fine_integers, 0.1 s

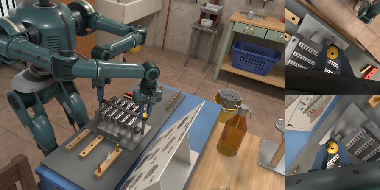R 584 -32 131, 0 0 -100, -61 -79 0, 23. L 355 -32 130, 1 0 -100, -41 91 0, 23. Base. Camera 901 -760 759, -35 75 -56, 87 48 10
58401,-3182,13142,-29725,10079,-61,2341,35457,-3197,12996,-6502,30681,-43,2339,0,0,0

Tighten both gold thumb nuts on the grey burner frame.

58417,-3195,13140,-26658,16591,-75,0,35465,-3204,12996,494,31379,3,0,-4,5,0
